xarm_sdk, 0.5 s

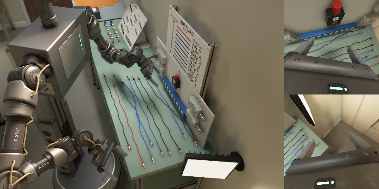R 453 -342 218, 74 -6 -67, -9 -100 0, 110. L 503 270 217, 63 6 -77, 9 -100 0, 110. Base. Camera 671 -816 1177, -17 68 -71, 97 24 0
right.set_servo_cartesian([453.1, -342.0, 218.1, -179.9, -47.6, -5.0])
right.set_gripper_position(850)
left.set_servo_cartesian([502.6, 270.1, 217.0, -179.9, -39.4, 4.9])
left.set_gripper_position(850)
base.move(0.0, 0.0, 0.0)

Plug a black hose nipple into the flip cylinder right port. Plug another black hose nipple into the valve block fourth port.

right.set_servo_cartesian([443.4, -341.2, 222.8, -179.9, -48.2, -5.0])
left.set_servo_cartesian([491.6, 271.3, 221.8, -180.0, -39.9, 5.0])
base.move(-0.9, 0.0, 6.4)
